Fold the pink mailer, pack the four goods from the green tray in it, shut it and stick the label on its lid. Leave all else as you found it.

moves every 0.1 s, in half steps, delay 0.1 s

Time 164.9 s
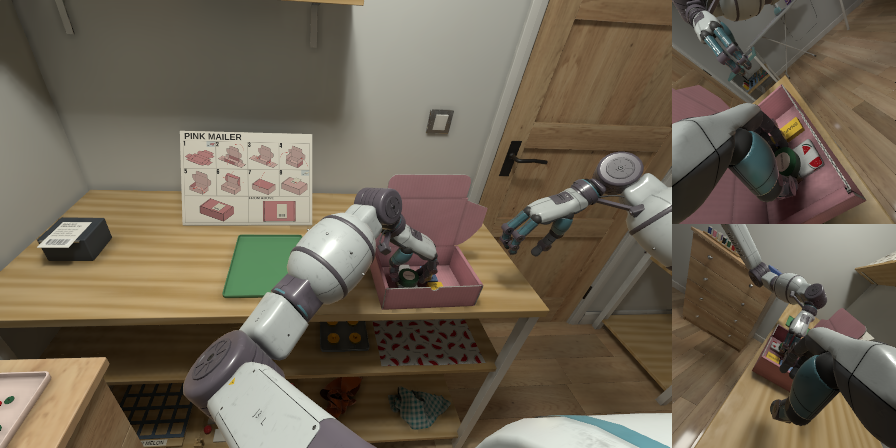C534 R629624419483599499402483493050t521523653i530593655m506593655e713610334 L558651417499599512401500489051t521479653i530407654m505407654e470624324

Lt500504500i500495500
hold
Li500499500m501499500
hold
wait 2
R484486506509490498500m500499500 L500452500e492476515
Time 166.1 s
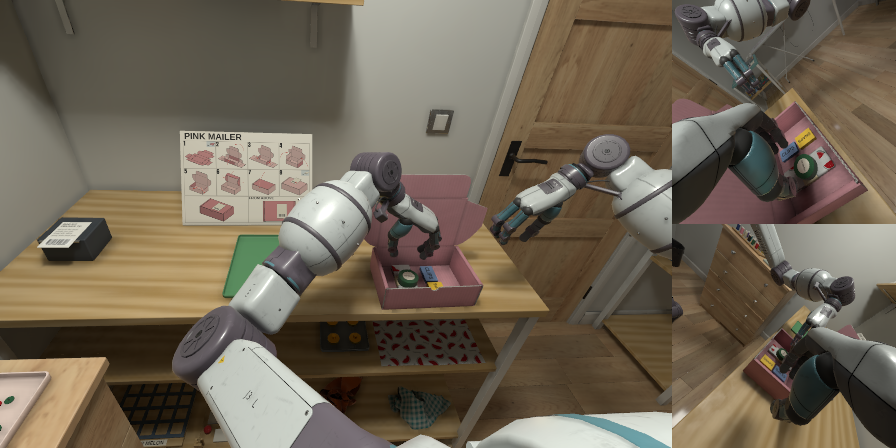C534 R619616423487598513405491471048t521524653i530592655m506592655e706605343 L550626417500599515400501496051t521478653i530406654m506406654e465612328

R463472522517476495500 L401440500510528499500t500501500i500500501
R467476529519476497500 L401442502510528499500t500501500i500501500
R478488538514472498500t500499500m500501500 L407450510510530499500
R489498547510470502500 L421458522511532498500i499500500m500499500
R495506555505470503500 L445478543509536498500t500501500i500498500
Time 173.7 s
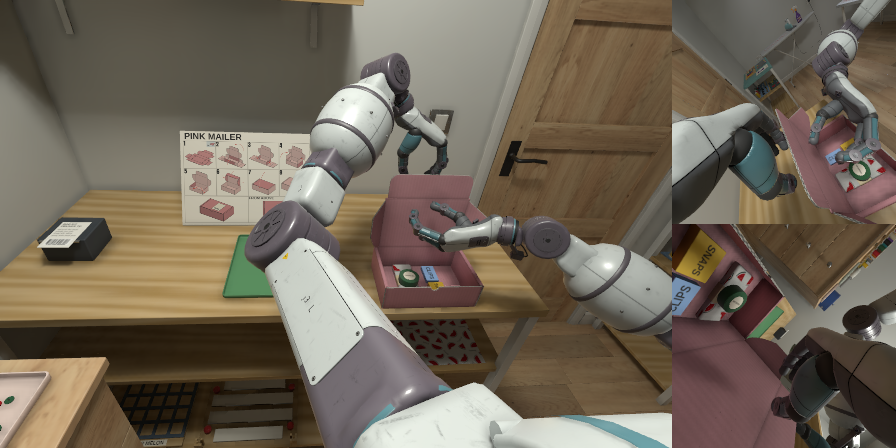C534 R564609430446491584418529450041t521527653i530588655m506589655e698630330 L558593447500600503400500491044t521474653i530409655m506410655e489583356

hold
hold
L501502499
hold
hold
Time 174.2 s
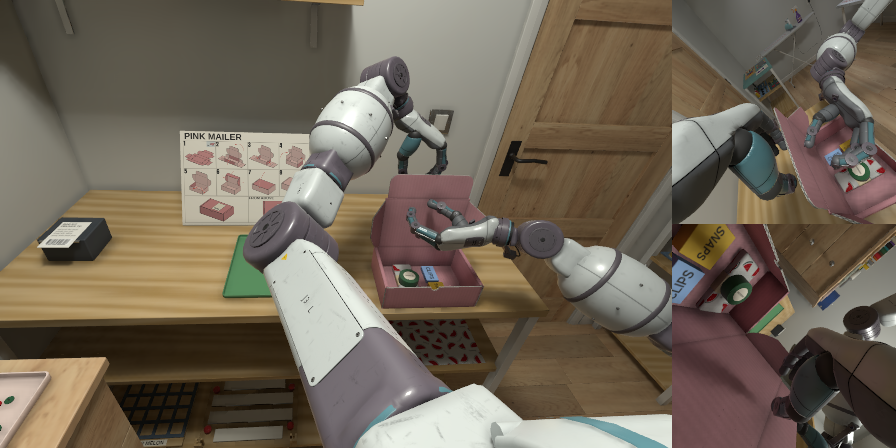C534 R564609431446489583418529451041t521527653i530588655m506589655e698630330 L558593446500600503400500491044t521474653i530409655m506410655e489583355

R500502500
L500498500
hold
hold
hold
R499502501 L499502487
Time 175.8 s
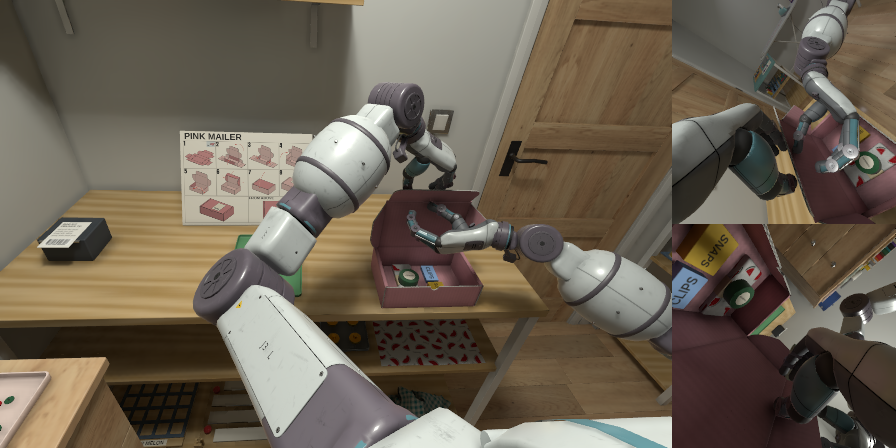C534 R564611430446488584418529451039t518529653i530588655m506589655e698631328 L559596434497591542401501490043t521474653i528411654m506410655e469600339

R518510444t507496501 L500528494518502505500i503497501
R524508425t506495501 L501518499515502505500i503498501
R529502418497500500500t501498501 L503506497518502503500
R547496432488504492500t498501500 L501516489527502503500i501500500
R564492451477508486500t497502500 L500528484535500504500
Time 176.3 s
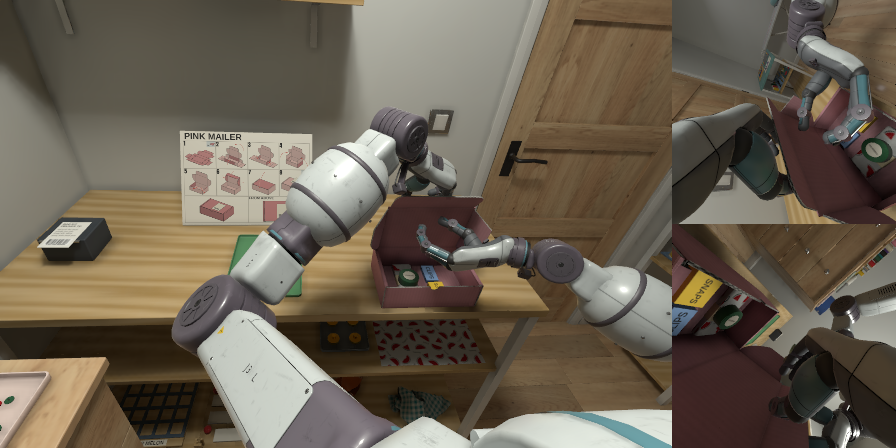C534 R570613413447491584418529451043t524525654i530588655m506589655e710631317 L559600433495581558400501491045t521475653i531408655m506410655e464606332

R574488463470510481500 L499534487540500502500i500501500
R571490469468510482500 L501532492538502504500
R546494483479506489500 L502518493524502503500
R517498495 L500508497510500502500i499501500
hold
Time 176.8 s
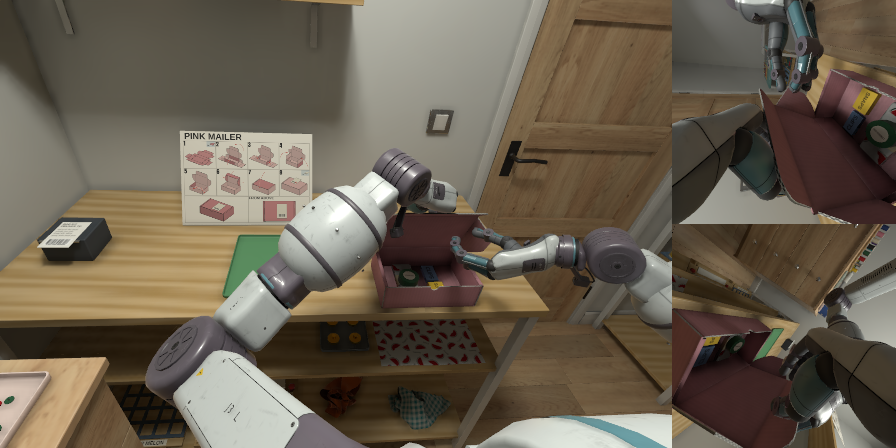C534 R586611405453516587418529451042t522527654i530588655m506589655e721623313 L559605431493562578400500491045t521475653i531409655m506410655e460614322

hold
Lt501500500
Li499501499
hold
R500498500
hold
Li500499500
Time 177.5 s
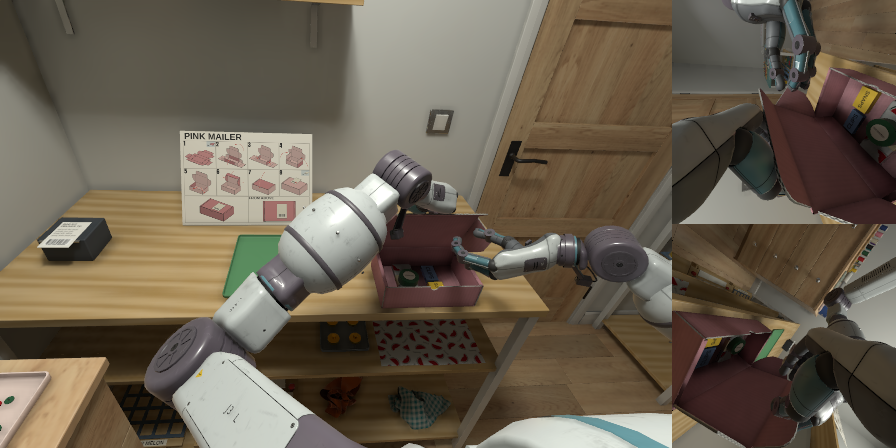C534 R586611406453516587418529451042t522527654i530588655m506589655e721622314 L559605431493562578400500491044t521475653i529410654m506410655e460614322

hold
Lt500501500i501499501
R487504509504498502500 L499500511494500500500
R466508525512496505500 L498496525482500497500
R450512537518496508500 L498492540470500497500
R445514543518496508500 L496490544468498497500
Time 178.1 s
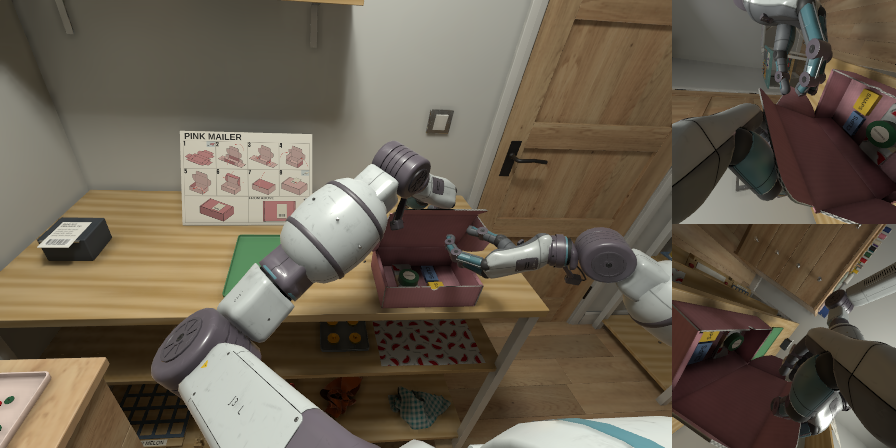C534 R580612410451508587418530451042t522527654i530588655m506589655e715626316 L558605435494572570400500491046t521475653i530409655m506410655e463610328

R449512542518496508500 L496488541468498497500
R458506540517496507500e460520522 L495486537468500497500
R468502536514496507500e468512521 L498480528466500498500
R475498535511496506500e473506521 L499474517466498498500t500499500
R479500537510496505500 L500470506466498498500
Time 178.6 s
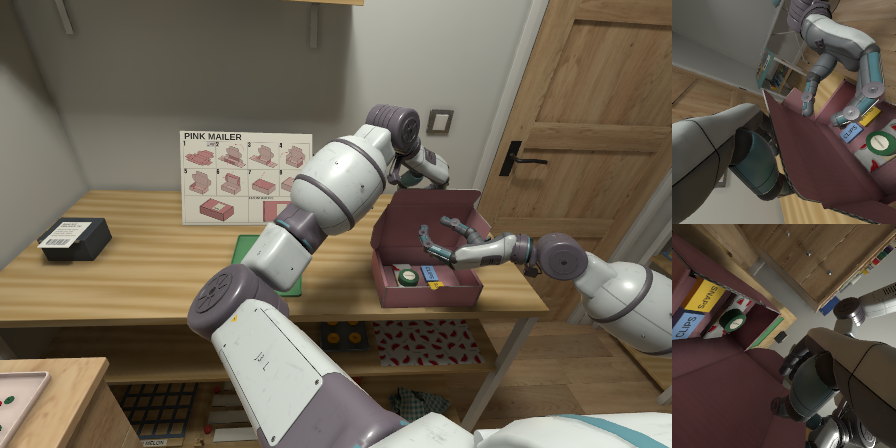C534 R569613420448493585418531452042t522527654i530588655m506589655e705631322 L558601442496590544400500491045t521475653i530409655m506410655e472599341

R479500537510496505500 L500466497466500498500
R482498537510496505500 L499464493466500498500
R481498536510498505500 L501464492466500498500
R485500529507498505500 L500472494473500497500
L500486497
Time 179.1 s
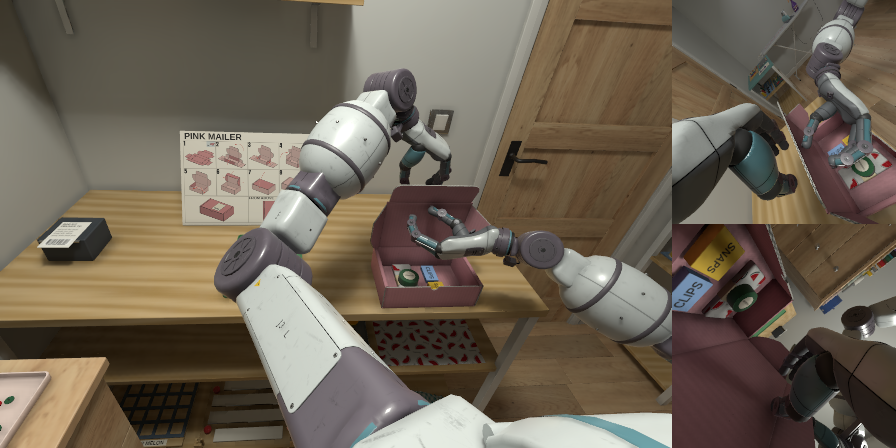C534 R564612429446484582418531452041t522527654i530588655m506589655e698633327 L558593440499599516400501491045t521475653i530409655m506410655e480589349

hold
hold
hold
L501490499
L503484495500502500500
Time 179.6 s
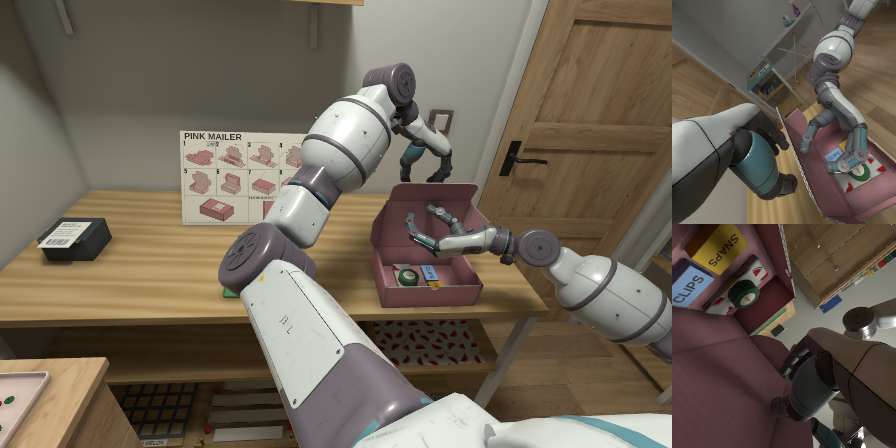C534 R564612430445484582418531452041t522527654i530588655m506589655e698633327 L558592439499599515400501491045t521475653i530409655m506410655e480589350

R500500500501502499500 L504488483503504500500
R500500497 L503502470504502502500e481508487
R499500496501502499500 L501508465506500500500e471514480
R499500496503504497500 L499510466508500501500
Rt499498500 L502514466510500499500
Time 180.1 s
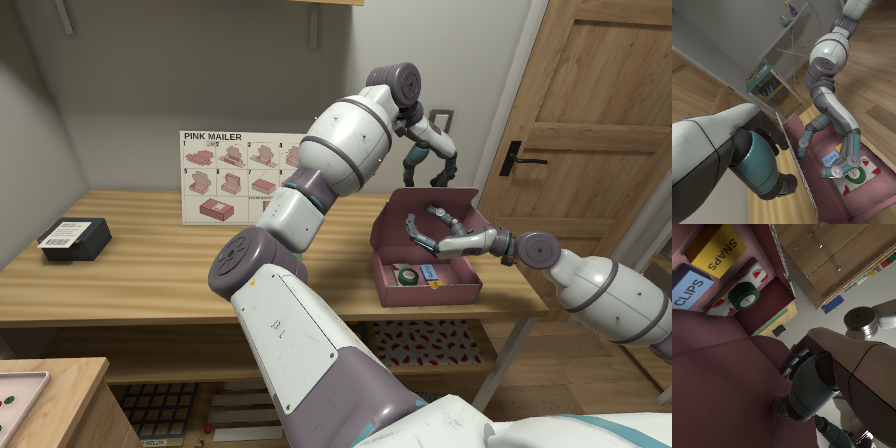C534 R564613429447483583417533454039t522529653i530588655m506589655e699632327 L559591433499598520400500492045t521475653i530409655m506410655e475591346

R500498500503502500500 L503518468513500499500
R500500500t499496500 L503524468520502501500
R500502503503500500500t499494500 L501532467530502503500
R498502504 L502540472534500502500i501499500
R498502507503498500500t498492501 L501542477531500502500
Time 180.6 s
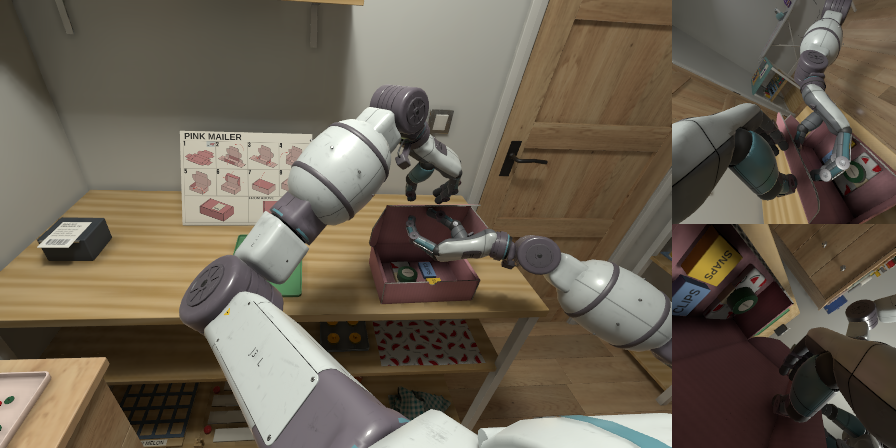C534 R564613428448482583417534456038t523531652i530588655m506589655e699633326 L559597425497591542400501491044t521475653i529410655m506410655e466600336

R498500507t497492501 L501530489520502501500
Rt497492501 L500516497507502502500
Rt497492501 L500508500
Rt497492501
Rt497492501
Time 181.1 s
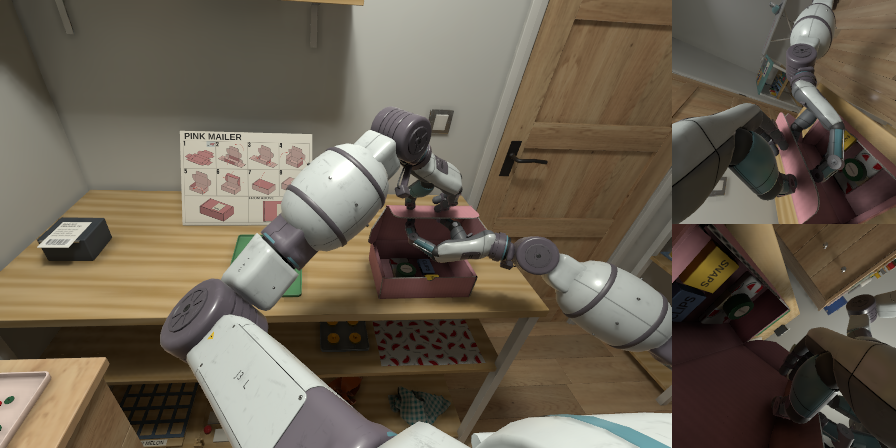C534 R564614428447481583417534455041t522528653i530588655m506589655e699633326 L559600424497587550400501492045t521475653i529409654m506410655e463604332

hold
Li502500500
R500500506503502500500
R496512511510508494500 L498506504496500501500
R492522518515510490500 L496504511
R493516525505504493500 L497498524496498501500
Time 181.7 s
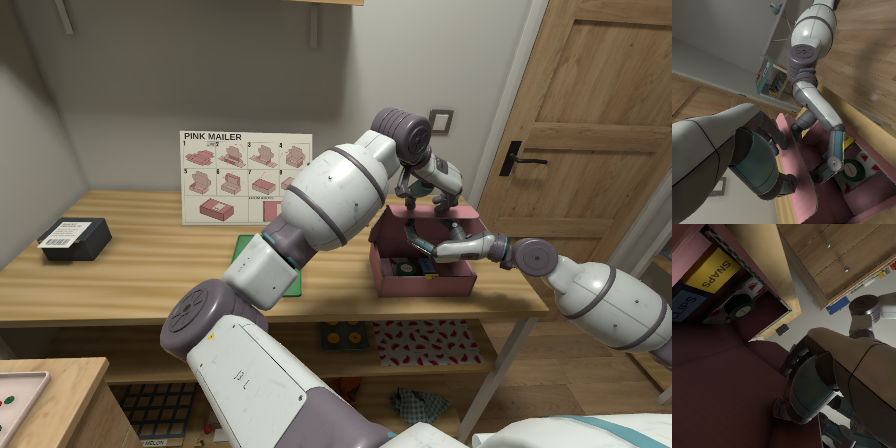C534 R563616429450478584417539460043t518525653i530588655m506589655e697634325 L559600424497587549400502491045t521475653i530409654m506410655e464603333

R497506532492498499500t502497501e497480527 L496494535496500501500
R499498535487494503500t503499501e498474531 L496494544496500501500
R501498534486492505500t504500501e493482525 L497500542
R499498533484492506500t504501500e486490520 L496502541500500503500i500501500
R498498531484494506500t503501500 L496506541
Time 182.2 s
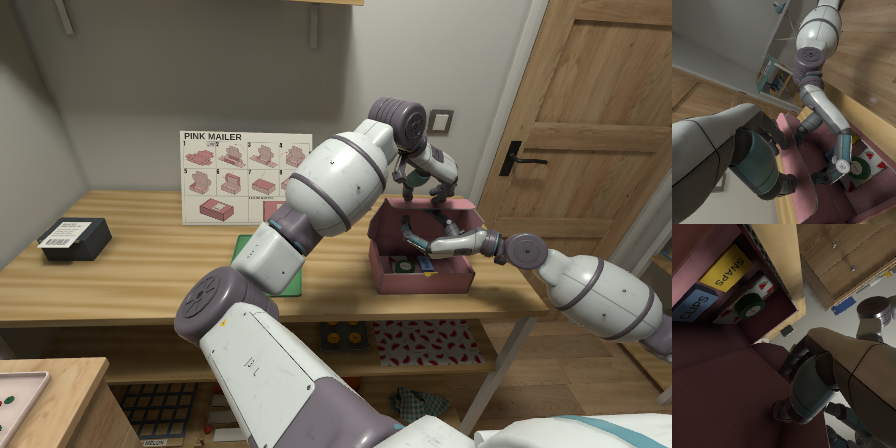C534 R563617437448484584418535455045t520523654i530588655m506589655e695631331 L558597433497589546400502491045t521475653i531409654m506410655e468600338

R495502531487494506500t503502500 L496512541504500502500
R498502528488494508500t502502500 L496516538507500502500
R499502517 L496516525
R498502507 Li500500501
R500500503500500500500t500501499
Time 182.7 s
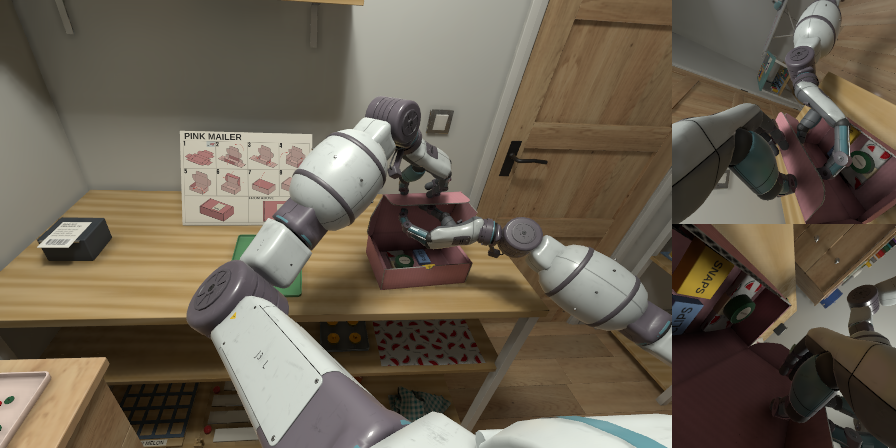C534 R562617443445489583418526449043t523526654i530588655m506589655e690632333 L558599441497587549400501492044t521475653i530410654m506410655e470600339

Rt499501499 L498506504
hold
Li500499500
hold
hold
R500502503 Li500499500
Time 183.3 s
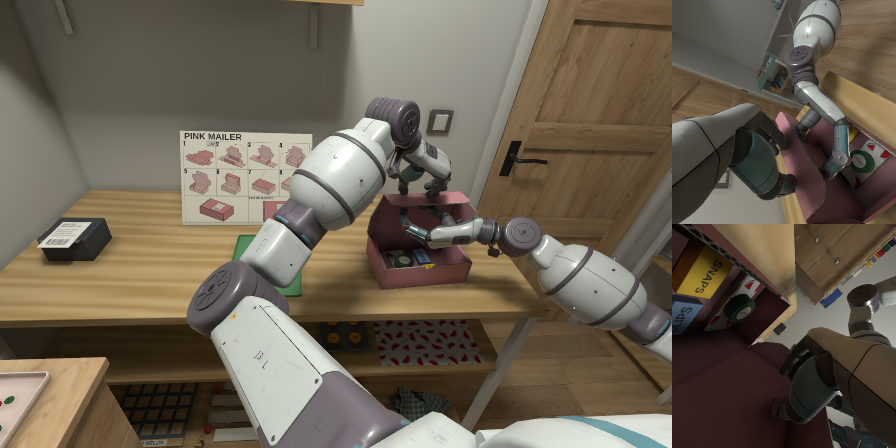C534 R562617443445489583418526449042t522527653i530588655m506589655e690632333 L558599441497587549400501492044t521475653i530410655m506410655e470600339

hold
hold
L500506506499498501500
R501504507507496496500t499500501 L501502513499492501500
R501506513515492492500 L500496521499486501500
R499506517513492494500 L498496525497484500500
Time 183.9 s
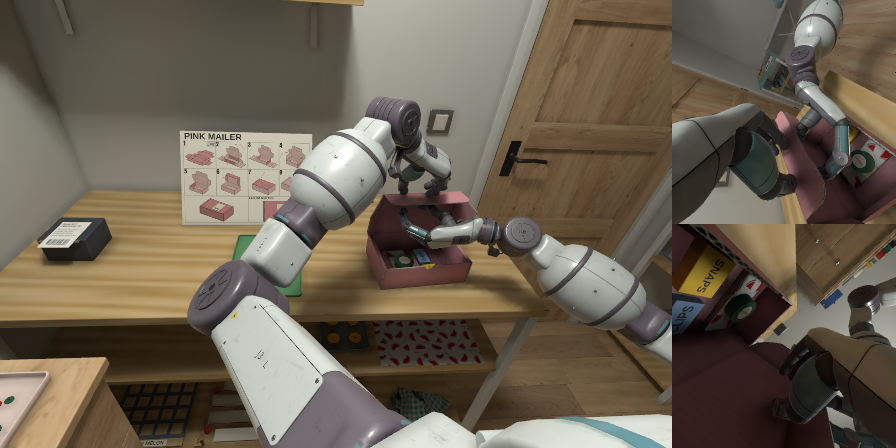C534 R562617444443487581420529448041t522527653i530588655m506589655e689633333 L558598442495587549401501488044t521475653i530410655m506410655e471599340

R499500517507494496500 L498498525496488501500
R498498515500496497500 L497500527
R498494515494496500500t500500499 L497500527499498501500
R496494517491496502500e492488515 L494500527i500498500
R496496517493496504500e491490514 L494502527499500501500
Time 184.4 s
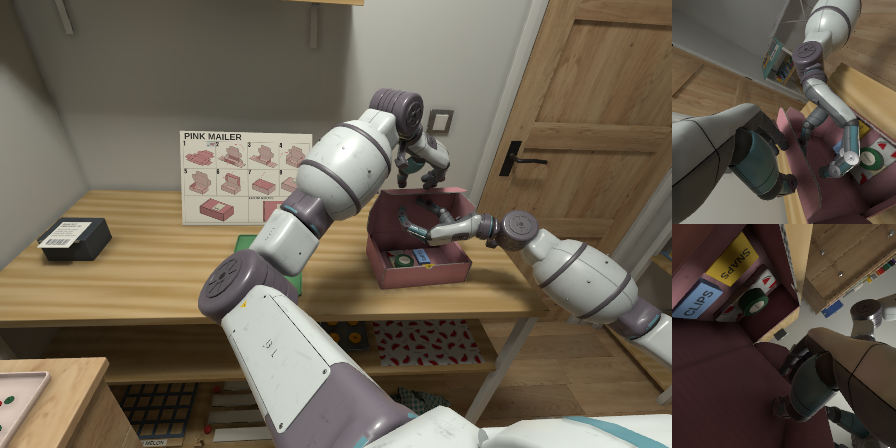C534 R562617447439486578423532445040t521528653i530588655m506589655e685632336 L557596448492588546402501481044t521475653i530410654m506410655e474597344

R498496515493496504500t500499500e489494512 L494504527
R498496515493496504500 L496508525
R498496515493498504500 L497512524504500502500i501498501
R498496515491498502500t501498501 L496516520507500502500
R498498513 L498516513
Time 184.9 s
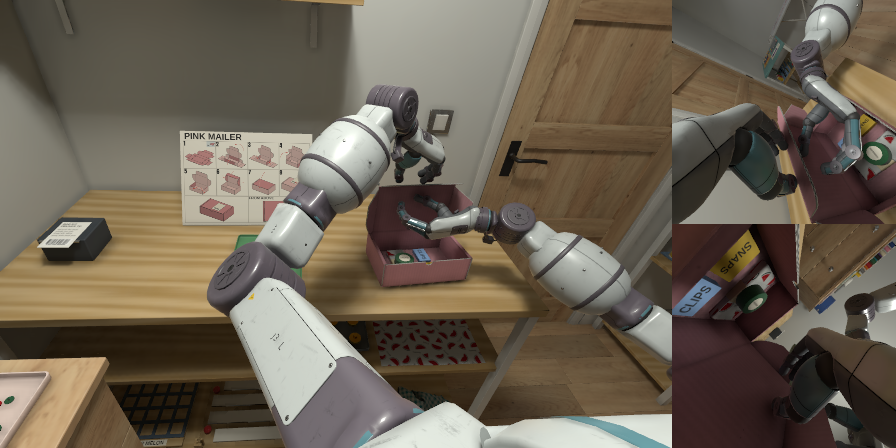C534 R561616451437489577424525441040t521528653i530588655m506589655e683631339 L556596454492588548402502481045t521475653i529409654m506410655e476596345

Li502499500
hold
Rt500497500
Li502499501
Rt500496500 L499502501491500502500
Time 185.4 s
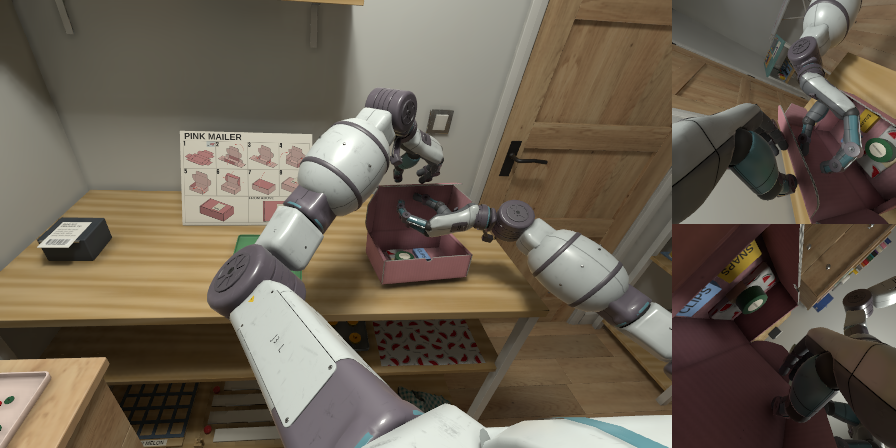C534 R561616451437490577424524440040t521528653i530588655m506589655e682631339 L556597455492587549402502481045t521475653i529409654m506410655e476597345

L500488500480502499500
L502470506472504498500
Rt501496501 L502452514468502497500
R517500483498502494500 L499450511472494493500t500497500i500505500m500504500
R547500448492510485500 L501464499479482489500t500495500i499506499m500505500
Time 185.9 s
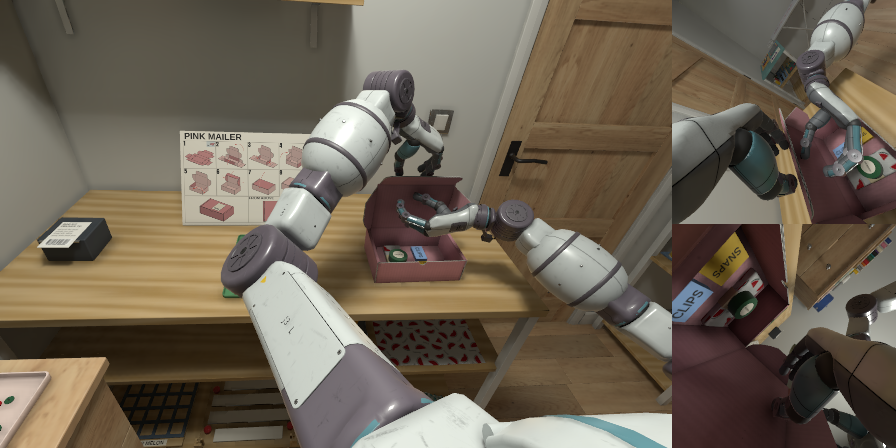C534 R561616452437491577424524440043t522525653i530588655m506589655e684630339 L556590456496595531402501482045t521475653i531409655m506410655e484586353

R567498428486514481500t500504500i500495500m500496500e623436474 L502478487485472486500e492496497
R565496429480516480500t499507500m500495500 L504478483487470485500t500495499i499505499
R553500451471516483500m500495500 L502480485488470484500t500501500i500501500
R537506473467514487500t500502500i500498500m500499500 L501486489487470482500t500499500m500501500
R528508489465514491500t500505499i500496499m500498499 L499488490487470482500t500494499i500503499m500503499
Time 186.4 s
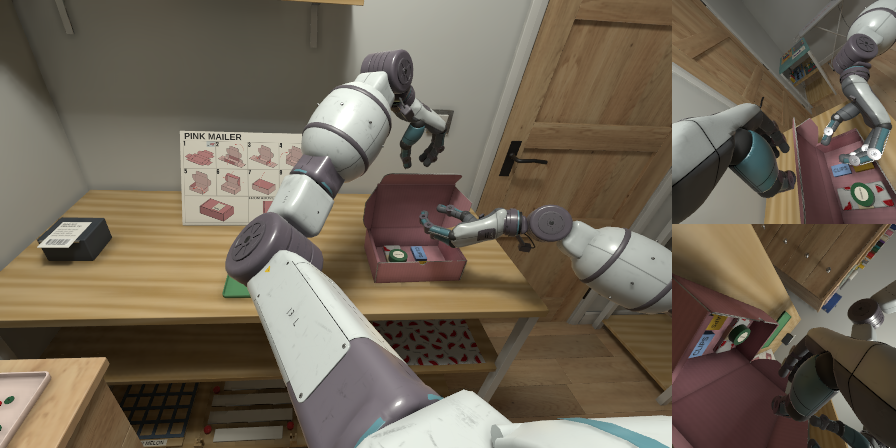C534 R577616437449514585420527447033t521530654i529584655m506584655e709612335 L557583452503598517410510458034t522469653i530416654m506414655e481587351

R526506493464514492500t500502500i500500499m500499500 L501488492491470481500t500501500i499500500m500501500
R527504495465514494500t500502500i500501500 L504492489496470480500t500496500i500503500m500502500
R527502495465514494500 L505492488497470479500t500502501i500499501m500500501
R524504494463514495500 L504496489499472477500t500499500i500501500m500501500
R523504499465516494500 L503500492500472476500t500501500i500499500
